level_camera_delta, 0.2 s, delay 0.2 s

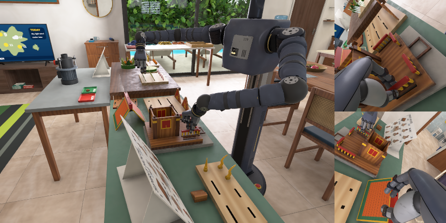R -150 330 1252, 0 100 -1, 8 -1 -100, 23, tips 15 28 124, 24 65 125, 6 65 125, -10 40 66, -22 39 59. L 123 525 857, -16 99 -2, 24 1 -97, 4, tips 15 -35 125, 23 -55 126, 7 -55 125, -10 -43 56, -22 -41 51. Base. Camera 632, 0 44 90, 100 -1 0

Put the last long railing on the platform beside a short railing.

R500500500500500500499t500499500i500500500m500500500r500500500l500500500 L500506499500500499496t505475491i498516493m498509496r500500500l500500500 B500500500
